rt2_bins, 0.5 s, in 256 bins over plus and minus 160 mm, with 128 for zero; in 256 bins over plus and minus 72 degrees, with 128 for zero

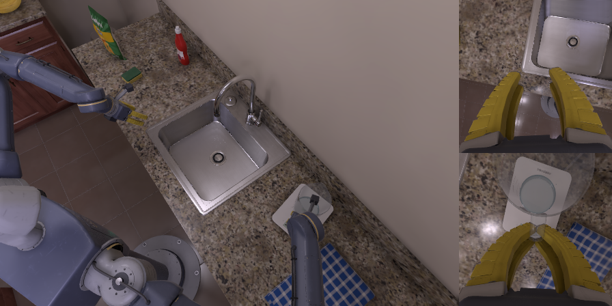R 461 -594 1030, 37 -4 -93, -10 -100 0, 0. L 525 169 1126, 47 -8 -88, -17 -99 0, 52. Camera 138 -477 2006, 41 23 -88, 47 -88 -1

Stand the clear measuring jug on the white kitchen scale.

0 128 128 128 128 127 128 133 128 128 128 128 128 128 137
